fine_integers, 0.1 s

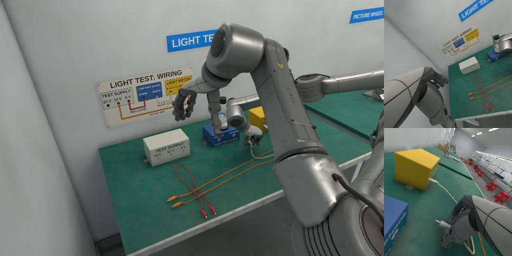R 631 -18 24, 12 -7 -99, -55 -84 -1, 0, tips 18 40 121, 19 62 123, 7 49 67, -11 47 60. L 448 506 453, 0 0 -100, -100 0 0, 104, tips 9 10 133, 25 -112 135, 7 -113 135, -11 -113 131. Base. Camera 46 898 777, 64 -57 -52, -68 -73 -4
63146,-1789,2406,29699,-8879,2098,0,1793,3957,12138,1895,6216,12265,680,4858,6695,-1079,4718,6008,44769,50551,45260,22191,-22201,-7,10370,877,989,13310,2492,-11247,13484,651,-11253,13532,-1137,-11320,13130,0,0,0

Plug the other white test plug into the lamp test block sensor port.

63127,-1437,3589,31479,-8573,2652,0,1913,4852,11795,2047,5295,11826,678,4861,6732,-1077,4715,6018,44781,50541,45258,22202,-22209,-6,10370,877,987,13311,2493,-11248,13484,651,-11252,13532,-1137,-11320,13130,19,-7,0
